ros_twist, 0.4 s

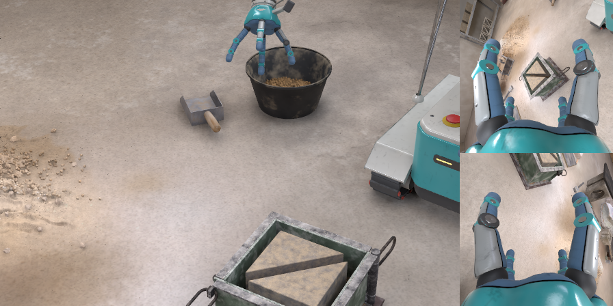R 303 -481 320, 67 41 -63, 54 -84 3, 126, tips 0 -73 123, 72 0 123, 0 72 123, -72 0 123. L 473 112 428, 6 -88 -47, -100 -1 -9, 126, tips 0 73 123, 73 0 123, 0 -73 123, -73 0 123. Camera 1572 462 1168, -63 -52 -58, -62 79 -3

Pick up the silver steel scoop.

right_twist: {linear: {x: -0.002, y: -0.001, z: -0.021}, angular: {x: 0.00, y: 0.00, z: 0.00}}
right_gripper: {position: 0.126}
right_thumb: {thumb_x: 0.000, thumb_y: 0.000, thumb_z: 0.000}
right_index: {index_x: 0.000, index_y: 0.000, index_z: 0.000}
right_middle: {middle_x: 0.000, middle_y: 0.000, middle_z: 0.000}
right_ring: {ring_x: 0.000, ring_y: 0.000, ring_z: 0.000}
left_twist: {linear: {x: -0.002, y: -0.001, z: -0.024}, angular: {x: 0.00, y: 0.00, z: 0.00}}
left_gripper: {position: 0.126}
left_thumb: {thumb_x: 0.000, thumb_y: 0.000, thumb_z: 0.000}
left_index: {index_x: 0.000, index_y: 0.000, index_z: 0.000}
left_middle: {middle_x: 0.000, middle_y: 0.000, middle_z: 0.000}
left_ring: {ring_x: 0.000, ring_y: 0.000, ring_z: 0.000}
